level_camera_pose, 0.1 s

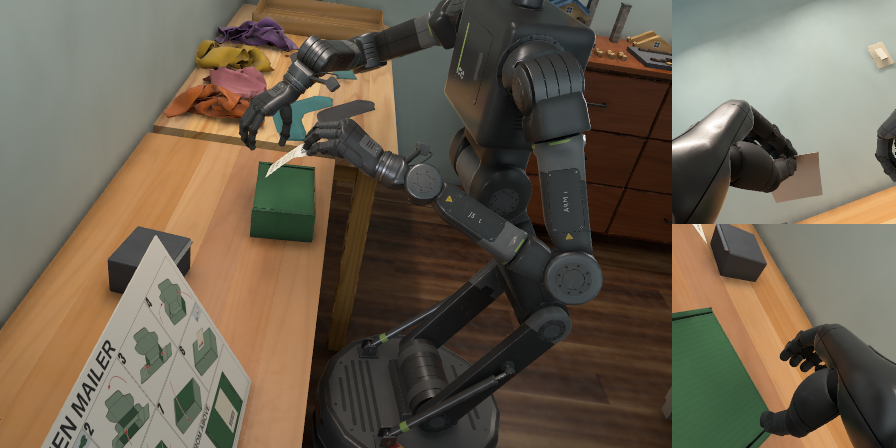R -73 628 1310, -6 100 -4, -83 -7 -55, 64, tips 14 7 124, 21 86 125, 4 87 125, -13 87 122, -28 88 110. L 31 519 1106, -81 42 41, 46 89 0, 0, tips 15 -41 124, 21 -51 126, 4 -55 124, -12 -55 121, -27 -49 109. Base. Camera 1580, 7 53 84, 99 -13 0
R482657577494600496417493445064t500500500i500500500m500500500r500500500l500500500 L508630526419542541546589500000t500500500i500500500m500500500r500500500l500500500 B500500500

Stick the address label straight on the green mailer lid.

R482657578494600496417493445064i501500500l500501500 L508630527419542541546589500000t501493497i500507497m500502499 B497484562
